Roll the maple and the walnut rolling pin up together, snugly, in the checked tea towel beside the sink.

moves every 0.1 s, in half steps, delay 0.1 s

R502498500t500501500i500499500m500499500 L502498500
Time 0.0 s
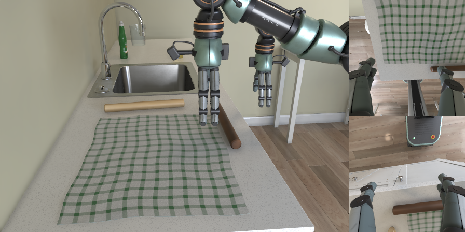C524 R573598496500600500499500400126t500425646i512574647m488574647e650562494 L519567402500600500501500600126t500575645i512426647m488426647e594536396

R500498498498502500500t500509500i500491500m500491500
R496496496494506502500t500512500i500488500m500488500
R491494493488514501500t500511500i500489500m500489500
R485490489482522503500t500508499i500490499m500490499
R481490486478528502500t500507500i500489500m500489500
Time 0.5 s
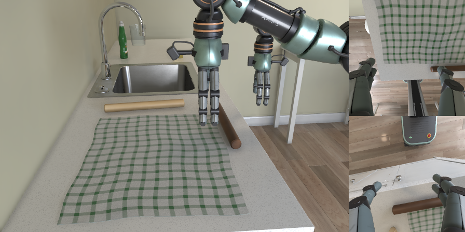C524 R571597495499600492490492401104t500438646i512560647m488560647e648562498 L519567402500600500501500600126t500575645i512426647m488426647e594536396

R479490484476530504500t500506500i500489500m500489500
R477490484474532504500t500506500i500488500m500488500
R479488484474530504500t500507500i500490500m500490500
R479488484474530504500t500508500i500496500m500496500 L504498498
R479490484474530504500t500508500i500497500m500497500
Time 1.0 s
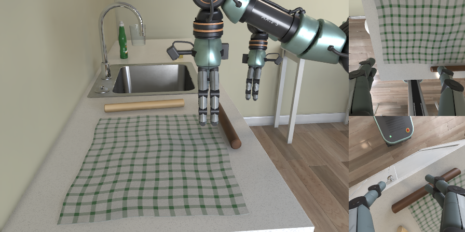C524 R565594491492596472465471411079t500448646i512545647m488545647e647561509 L519567402500600500501500600126t500575645i512426647m488426647e594536396

R479490484474532504500t500499500i500499500m500499500
R479490482474532504500t500506500i500491499m500491499
R479490482476530500500t500502500i500499500m500499500
R481492484478530496500t500505500
R483492485485530489500
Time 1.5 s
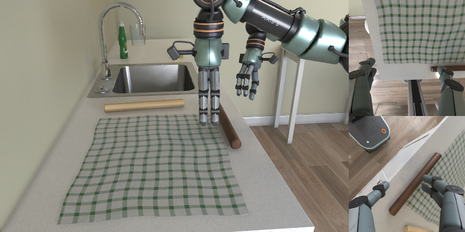C524 R559592486481588456443454432070t500454646i512541647m488541647e648560515 L520567402500600500501500600126t500575645i512426647m488426647e594536396

R483492487487532483500
R485492487490532479500
R485492487490530475500
R487492487492530475500
R487492489492530475500
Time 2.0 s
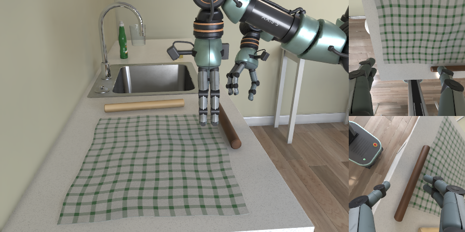C524 R555591483485587453419461455070t500455646i512543647m488543647e641560512 L519567402500600500501500600126t500575645i512426647m488426647e594536396

R487494489492530475500
R485492489492530475500
R485496487492530475500
R483498487492528477500
R479510482491524481500
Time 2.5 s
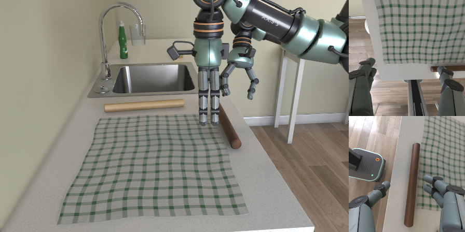C524 R551590480491586449404479481070t500455646i512543647m488543647e633559509 L519567402500600500501500600126t500575645i512426647m488426647e594536396

R472522478493520487500
R472528476497514492500
R476526480498510496500
R485516487
hold
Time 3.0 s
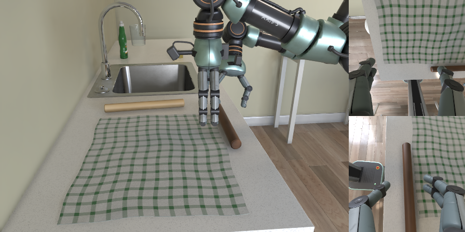C524 R544596475492585447401486493070t500455646i512543647m488543647e628558505 L519568402500600500501500600126t500575645i512426647m488426647e594536396

R502500498
hold
hold
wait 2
R504496498
hold
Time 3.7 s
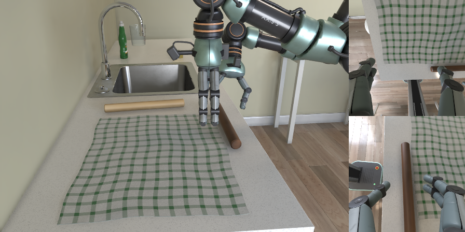C524 R544596475491585447401485493070t500455646i512543647m488543647e628558504 L519567402500600500501500600126t500575645i512426647m488426647e594536396

hold
R502498500
hold
R500502500t500504500i500495500m500495500
R500514500
R498530502498498500500t500504500
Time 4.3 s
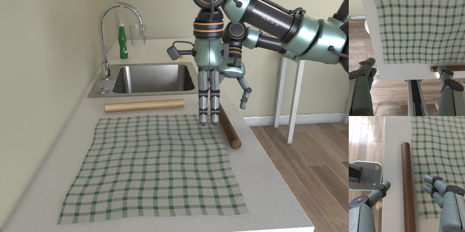C524 R544597475491585447401485493065t500458646i512540647m488540647e628558504 L519567402500600500501500600126t500575645i512426647m488426647e594536396

R496546502t500505500i500495500m500495500
R494552504i500495500m500495500
R494548500500500502500t500505500i500495500m500495500
R494540500t500505500i500495500m500495500
R496528498t500505500i500495500m500495500
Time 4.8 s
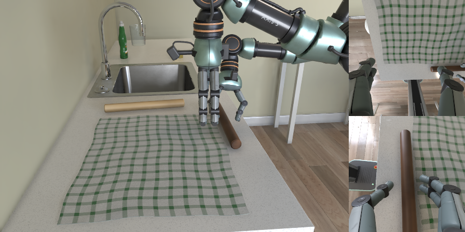C524 R542609475492584446401485492052t500464646i512534647m488534647e627558504 L519567402500600500501500600126t500575645i512426647m488426647e594536396

R500518500t500506500i500495500m500495500
R500508500t500506500i500494500m500494500
R502502500t500506500i500494500m500494500
Rt500506500i500494500m500494500
Rt500506500i500494500m500494500
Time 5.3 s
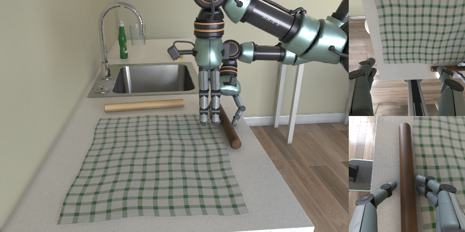C524 R542612475492584446401485492037t500472646i512526647m488526647e626557504 L520567402500600500501500600126t500575645i512426647m488426647e594536396

Rt500506500i500494500m500494500
Rt500506500i500494500m500494500
Rt500506500i500499500m500494500
Rt500506498i500496498m500496498
Rt500514495i500489496m500490496
Rt500521491i500483494m500484494
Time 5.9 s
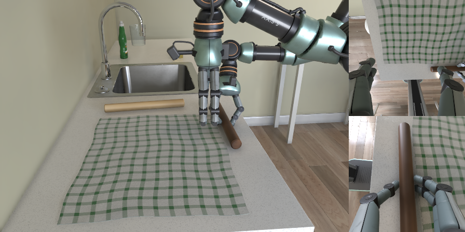C524 R542612475491584446401485492027t500477646i512522647m488521647e626557504 L520567402500600500501500600126t500575645i512426647m488426647e594536396

R502498500i500483494m500484494
R504490500t500518493i500485495m500486495
R504478500t500514495i500487496m500488496
R506456498
R508436497
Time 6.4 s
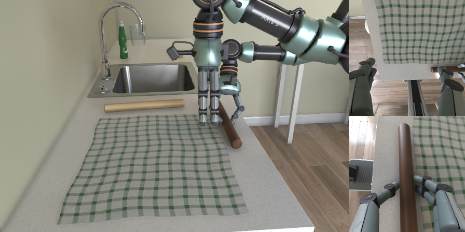C524 R542610475491584446401485492025t500478645i512521646m488520647e627558504 L519567402500600500501500600126t500575645i512426647m488426647e594536396

R505420492t500516494
R495418484t500518493i500485495m500486495
R475430464500502500500t500520492i500484495m500484495
R454446442500506500500t500521491i500483494m500483494
R438462425500506500500
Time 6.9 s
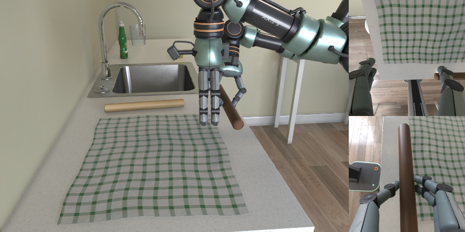C524 R539592471490584447401485493025t500478645i512521646m488520646e622556499 L520567402500600500501500600126t500575645i512426647m488426647e594536396

R431472416500506500500m500484494
R429478416500506500500
R434488420500506500500
R441504431
R452520444500504502500
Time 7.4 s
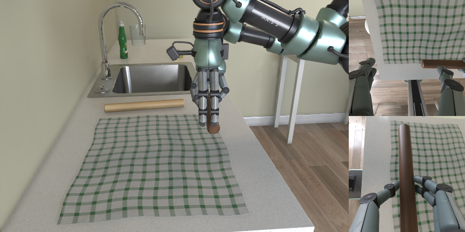C524 R521587450489584447401485498025t500478645i512521646m488520646e606545485 L519568402500600500501500600126t500575645i512426647m488426647e595536396

R469526463
R482522476
R493512491
hold
hold
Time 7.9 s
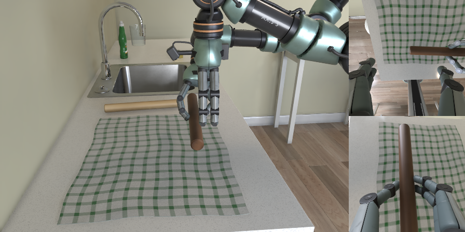C524 R515593442488584447401485499025t500478645i512521646m488520646e602541483 L519568402500600500501500600126t500575645i512426647m488426647e595536396

R504496502
hold
hold
R504496502
hold
hold
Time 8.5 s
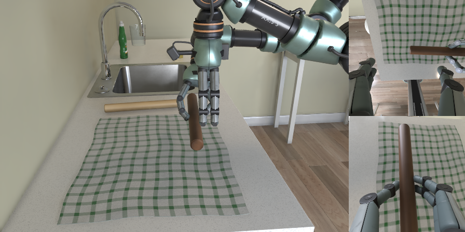C524 R515593443487584447401485500025t500478645i512521646m488520646e602541483 L519567402500600500501500600126t500575645i512426647m488426647e595536396

hold
B504499502
B515497508
B529495515
B541493521
R490504503500500498500 B545492523
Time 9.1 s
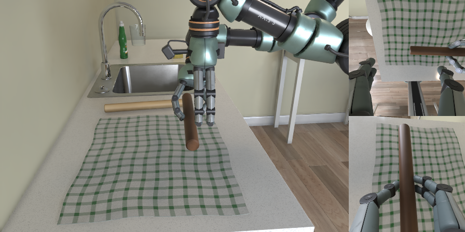C524 R506592439489584447401484496025t500478645i512521646m488520646e590541482 L513567398500600500498500600126t500575645i512426647m488426647e586536395

B542492521
B531494515
B516497508
hold
hold
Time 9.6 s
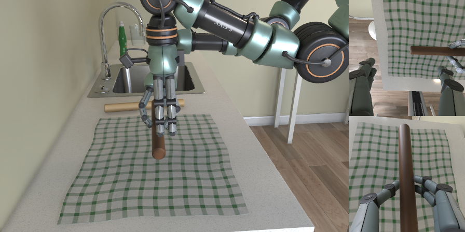C524 R490593434492584447401485491025t500478645i512521646m488520646e576542481 L499568394501600500493500600126t500575645i512426647m488426647e576537394

hold
hold
hold
hold
hold
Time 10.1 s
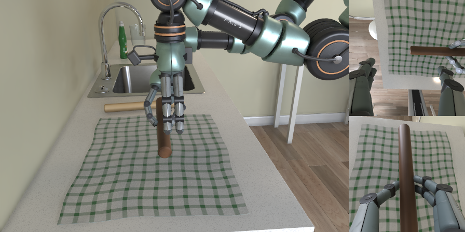C524 R491593434492584447401485492025t500478645i512521646m488520646e575541481 L499568393501600500493500600126t500575645i512426647m488426647e575536393

hold
hold
hold
R500508500500502500500
R496522501
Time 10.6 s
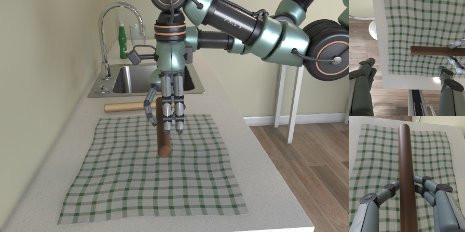C524 R492593434491584447401485492025t500478645i512521646m488520646e576541481 L501567393500600500493500600126t500575645i512426647m488426647e576536394

R496538501500506500500
R496546499500506500500
R500550498500506500500
R498546498500506502500
R500542500
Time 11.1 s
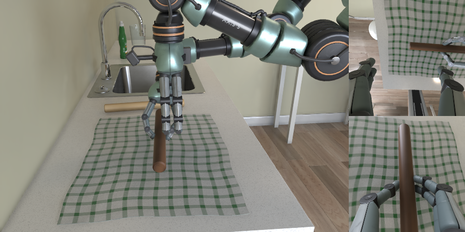C524 R491605434489584447401485497025t500478645i512521646m488520646e574540482 L500567393500600500493500600126t500575645i512426647m488426647e576536394

R500530502
R502520502502502500500
R504514501
R504506499500500500500
hold
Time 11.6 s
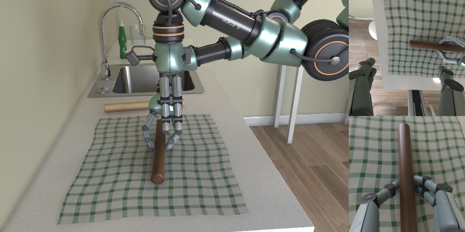C524 R490611434488584448401485498025t500478645i512521646m488520646e572538482 L500567393500600500493500600126t500575645i512426647m488426647e575536394

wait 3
Rt500516494i500487496m500487496
Rt500505499i500496499m500496499
Rt500499500i500501500m500501500
Rt500498500i500502500m500502500
Rt500497500i500503500m500503500
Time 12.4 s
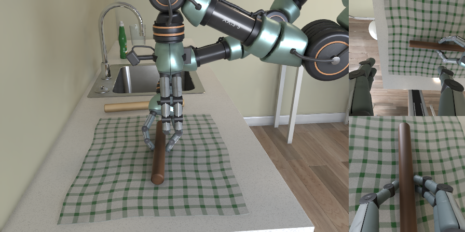C524 R490611434488584447401485498029t500476646i512522647m488522647e572538482 L500567393500600500493500600126t500575645i512426647m488426647e575536394

Rt500497500i500504500m500504500
Rt500489500i500512500m500513500
Rt500481500i500519500m500520500
Rt500484500
hold
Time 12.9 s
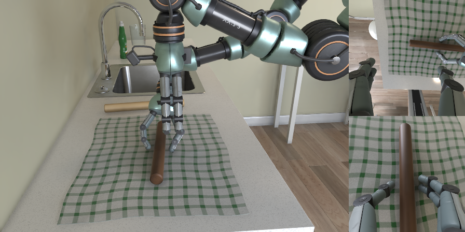C524 R490611434488584448401485498062t500459646i512539647m488539647e572538482 L500567393500600500493500600126t500575645i512426647m488426647e575536394

hold
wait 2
R504496501
R504492501
R504484501
R504472501
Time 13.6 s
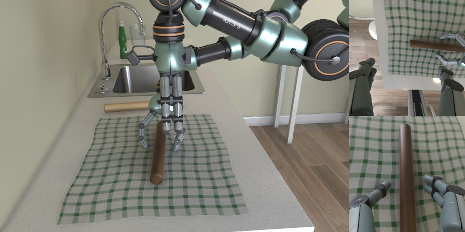C524 R490610434488584447401485498069t500456646i512542647m488543647e572539482 L500567393500600500493500600126t500575645i512426647m488426647e575536394

R504454503
R503440505500502500500
R499438516498510502500
R497446532498518502500
R494464552498528502500
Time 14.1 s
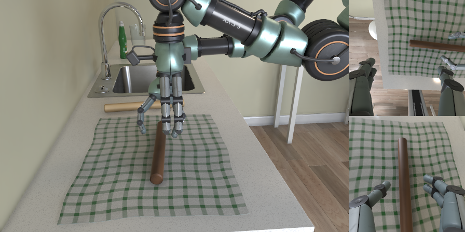C524 R490597437484584448401484504069t500456646i512543647m488543647e578543482 L500567393500600500493500600126t500575645i512426647m488426647e575536394

R490480561495534503500
R489490567495538503500
R488490571495538505500
R489490569495538505500
R489492569495538503500
